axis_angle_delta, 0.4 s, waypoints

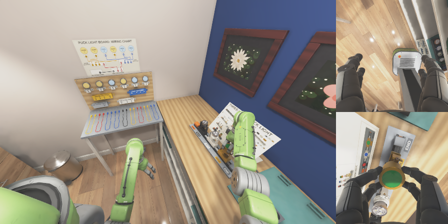R 632 -277 154, 1 -1 -100, -79 61 -2, 38, tips 19 -27 145, 18 28 145, -18 27 145, -18 -26 145. L 388 245 78, 0 0 -100, 0 -100 0, 126, tips 18 74 147, 18 -74 147, -18 -74 147, -18 74 147. Base. Camera 111 21 796, 77 17 -62, 22 -98 0

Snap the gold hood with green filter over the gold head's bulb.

right position: 0.0 -0.1 0.2; rotation: 0.30 0.95 0.11 0.7; gripper: 2.3; thumb: -0.2 3.2 -1.5; index: 0.3 -4.5 -2.4; middle: 0.3 -4.4 -2.3; ring: 0.3 4.4 -2.3
left position: 0.3 -0.1 -0.1; rotation: 0.65 0.76 -0.01 0.2
base: 0.0 0.0 0.0
